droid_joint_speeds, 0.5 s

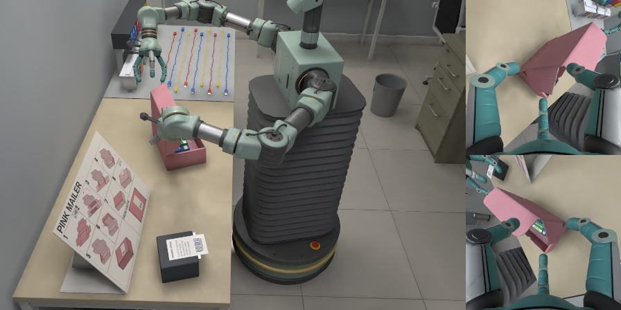R joints 104 34 -96 70 -70 83 -88, 610 -105 255, 5 67 -74, 10 -74 -67, 86, tips 0 -51 146, 44 25 147, -45 26 147. L joints 92 51 -82 79 -76 83 -83, 581 205 217, 12 -73 -67, 6 -67 74, 85, tips 0 50 147, 44 -26 147, -44 -25 147. Torso joints 296. Base. Camera 620 1412 1105, -17 -75 -64, -98 20 3

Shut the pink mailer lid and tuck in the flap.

[-0.18, -0.30, -0.04, -0.69, 0.04, 0.48, -0.71, 0.39, 0.000, 0.000, 0.000, 0.000, 0.000, 0.000, 0.000, 0.000, 0.000, -0.02, -0.01, 0.01, 0.02, 0.00, -0.04, 0.01, 0.40, 0.000, 0.000, 0.000, 0.000, 0.000, 0.000, 0.000, 0.000, 0.000, 0.000, 0.000, 0.000, 0.000]
